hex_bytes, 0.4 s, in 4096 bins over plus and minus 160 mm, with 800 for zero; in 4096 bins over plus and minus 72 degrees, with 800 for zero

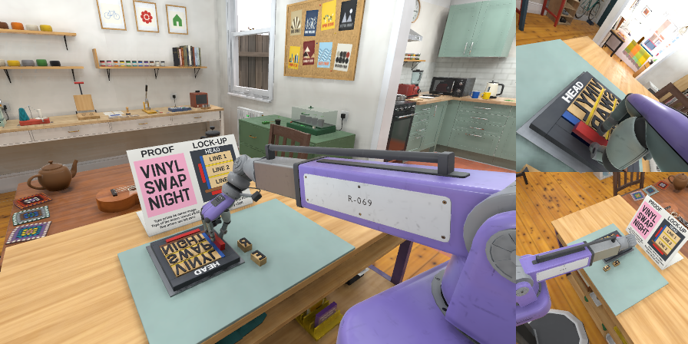R -123 496 677, -3 100 0, -84 -2 -54, 0, tips 15 33 122, 16 57 121, 7 33 70, -8 28 65, -17 31 56. Base. Camera 550, 0 38 92, 100 -1 0

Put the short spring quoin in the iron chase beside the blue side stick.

7F17FB8198038097FAFFF7E57568437EF873829800800800800800800800800800800800800
